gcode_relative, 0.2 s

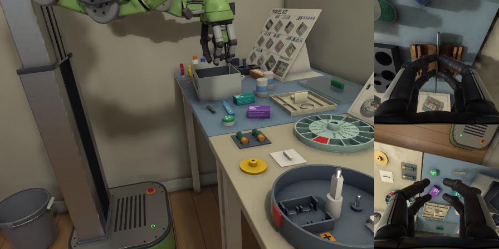R 434 -339 997, 0 0 -100, -22 97 0, 24, tips 18 -20 147, 18 20 147, -18 20 147, -18 -19 146. L 627 303 846, 0 0 -100, -11 99 0, 0, tips 18 8 146, 18 -5 146, -18 -6 146, -18 7 146. Base. Camera 247 -1069 1147, 10 91 -41, 98 -16 -11

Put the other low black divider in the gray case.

T1 G91 G1 X0.0 Y0.0 Z0.0 A0.0 B0.0 C0.0 S24.6
T2 G91 G1 X0.2 Y-1.0 Z18.4
